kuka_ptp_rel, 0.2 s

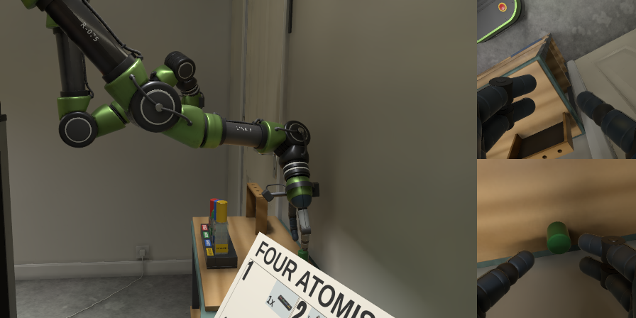R joints -16 34 49 -37 -92 -64, 657 -122 899, 13 4 -99, 9 99 5, 38, tips 0 -28 145, 12 27 146, -12 27 147. L joints 11 -4 132 -27 -97 -147, 421 340 1078, 0 0 -100, 57 82 0, 35, tips 0 26 145, 12 -26 146, -12 -26 147. Torso joints 753. Base. Camera 346 -1087 1251, 16 97 -16, 99 -15 3

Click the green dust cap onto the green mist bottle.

R: PTP_REL {A1 0.00, A2 1.68, A3 -5.73, A4 -0.03, A5 3.25, A6 2.41}
R: GRIP(38.3)
L: GRIP(34.7)
